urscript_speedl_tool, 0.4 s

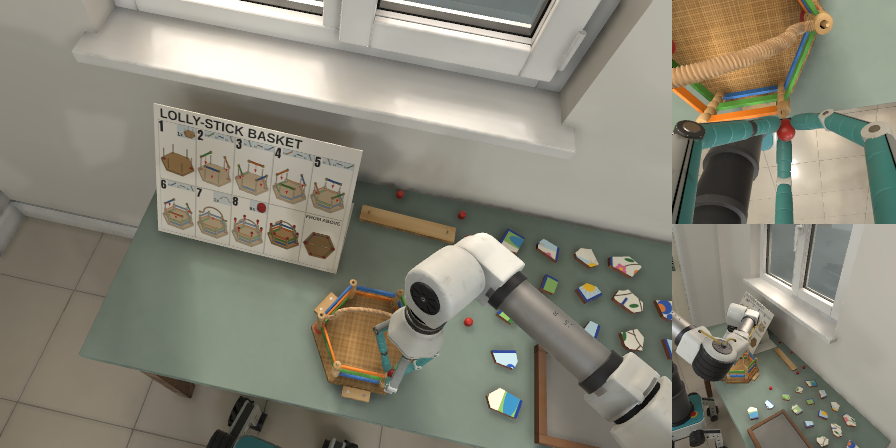R 152 841 159, -7 98 -20, 63 -11 -77, 12, tips 0 -10 198, 12 7 199, -12 7 199. Base. Camera 972, 5 88 47, 100 -6 0

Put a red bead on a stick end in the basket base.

speedl(in_tool([0.002, 0.000, 0.003, 0.00, 0.00, 0.00]), a=5)
rq_move(255)
set_thumb([0.000, -0.004, 0.002])
set_index([0.000, 0.000, 0.000])
set_middle([0.003, -0.001, -0.001])
set_base([0.000, 0.000, 0.000])
